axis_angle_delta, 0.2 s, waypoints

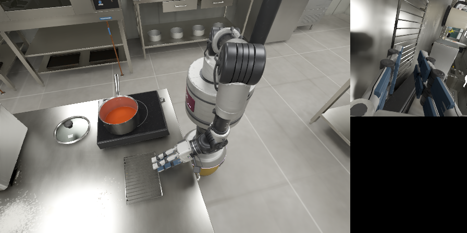R 386 321 910, 91 0 -42, 42 0 91, 28. Camera 397 643 1604, -15 -62 -77, -97 24 0

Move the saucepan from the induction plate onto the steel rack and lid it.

position: -1.4 1.3 -0.9; rotation: -0.71 0.24 -0.66 0.7
